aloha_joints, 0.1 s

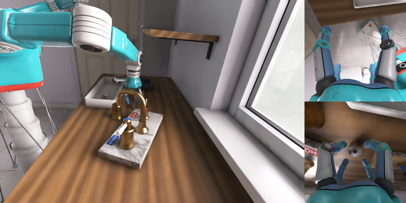R joints 75 79 -87 100 93 -68 23, 453 -405 43, 0 0 -100, 97 24 0, 56, tips 0 -35 123, 34 0 123, 0 35 123, -34 0 123. L joints 108 42 -70 95 -68 98 -11, 412 74 298, 0 0 -100, 0 -100 0, 126, tips 0 73 123, 73 0 123, 0 -73 123, -73 0 123. Torso joints 403. Base. Camera 46 -966 379, 63 64 -44, 74 -67 9
[1.889, 0.737, -1.220, 1.664, -1.181, 1.705, -0.198, 1.00, 0.000, 0.073, 0.123, 0.073, 0.000, 0.123, 0.000, -0.073, 0.123, -0.073, 0.000, 0.123, 1.301, 1.374, -1.521, 1.750, 1.627, -1.194, 0.394, 0.45, 0.000, -0.035, 0.123, 0.034, 0.000, 0.123, 0.000, 0.035, 0.123, -0.034, 0.000, 0.123, 0.403, 0.000, 0.000, 0.000]

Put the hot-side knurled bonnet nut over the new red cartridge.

[1.889, 0.737, -1.220, 1.664, -1.181, 1.705, -0.198, 1.00, 0.000, 0.073, 0.123, 0.073, 0.000, 0.123, 0.000, -0.073, 0.123, -0.073, 0.000, 0.123, 1.267, 1.352, -1.529, 1.734, 1.600, -1.157, 0.399, 0.41, 0.000, -0.031, 0.123, 0.030, 0.000, 0.123, 0.000, 0.031, 0.123, -0.031, 0.000, 0.123, 0.403, 0.000, 0.000, 0.000]
